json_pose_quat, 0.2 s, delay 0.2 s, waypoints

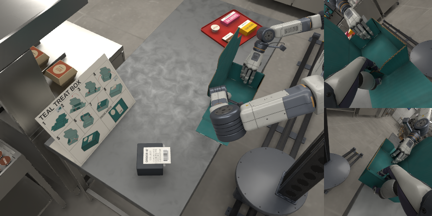R 364 -152 879, -1 0 -100, -2 100 0, 43, tips 18 39 123, 25 91 128, 3 103 126, -13 88 122, -27 93 108. L 410 113 862, 1 8 -100, -2 100 8, 24, tips 15 -44 122, 21 -58 121, 2 -109 125, -12 -102 122, -28 -82 109. Base. Camera 229 964 2010, 31 -50 -81, -85 -53 0
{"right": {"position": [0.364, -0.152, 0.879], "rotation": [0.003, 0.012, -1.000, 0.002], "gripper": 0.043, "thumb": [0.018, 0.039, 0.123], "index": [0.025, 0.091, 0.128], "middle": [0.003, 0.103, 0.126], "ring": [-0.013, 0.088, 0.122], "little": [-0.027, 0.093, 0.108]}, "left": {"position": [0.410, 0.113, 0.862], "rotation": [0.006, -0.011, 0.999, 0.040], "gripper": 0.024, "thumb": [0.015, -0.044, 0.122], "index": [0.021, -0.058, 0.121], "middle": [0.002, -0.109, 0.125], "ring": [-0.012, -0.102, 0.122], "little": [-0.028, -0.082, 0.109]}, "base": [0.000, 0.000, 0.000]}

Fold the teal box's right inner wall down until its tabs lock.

{"right": {"position": [0.363, -0.148, 0.878], "rotation": [0.003, 0.009, -1.000, 0.002], "gripper": 0.030, "thumb": [0.017, 0.041, 0.123], "index": [0.024, 0.089, 0.129], "little": [-0.028, 0.097, 0.106]}, "left": {"position": [0.408, 0.113, 0.855], "rotation": [-0.003, -0.011, 0.998, 0.065], "gripper": 0.009, "thumb": [0.016, -0.054, 0.118], "index": [0.021, -0.050, 0.119], "middle": [0.002, -0.108, 0.125], "little": [-0.028, -0.083, 0.109]}, "base": [0.000, 0.001, 0.000]}
